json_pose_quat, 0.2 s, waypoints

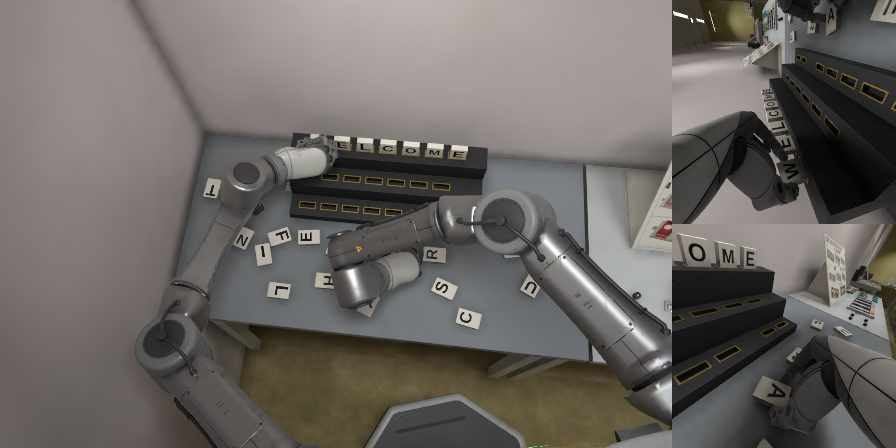R 550 52 867, 36 1 -93, 2 -100 0, 19, tips 14 26 134, 16 75 135, 7 47 80, -11 44 71. L 798 170 1007, 79 -27 -55, 29 95 -4, 19, tips 14 -25 134, 16 -74 136, 7 -48 68, -11 -46 60. Base. Camera 198 185 2088, 35 -1 -94, -19 -98 -6
{"right": {"position": [0.550, 0.052, 0.867], "rotation": [0.004, -0.983, -0.009, -0.182], "gripper": 0.019, "thumb": [0.014, 0.026, 0.134], "index": [0.016, 0.075, 0.135], "middle": [0.007, 0.047, 0.080], "ring": [-0.011, 0.044, 0.071]}, "left": {"position": [0.798, 0.170, 1.007], "rotation": [0.468, 0.121, 0.871, -0.090], "gripper": 0.019, "thumb": [0.014, -0.025, 0.134], "index": [0.016, -0.074, 0.136], "middle": [0.007, -0.048, 0.068], "ring": [-0.011, -0.046, 0.060]}, "base": [0.000, 0.000, 0.000]}

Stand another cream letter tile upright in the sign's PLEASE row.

{"right": {"position": [0.551, 0.052, 0.865], "rotation": [0.004, -0.983, -0.009, -0.183], "gripper": 0.004, "thumb": [0.015, 0.030, 0.134], "index": [0.016, 0.070, 0.135], "ring": [-0.011, 0.044, 0.070]}, "left": {"position": [0.795, 0.172, 1.007], "gripper": 0.018, "thumb": [0.015, -0.026, 0.134], "index": [0.016, -0.074, 0.135], "ring": [-0.011, -0.046, 0.061]}}
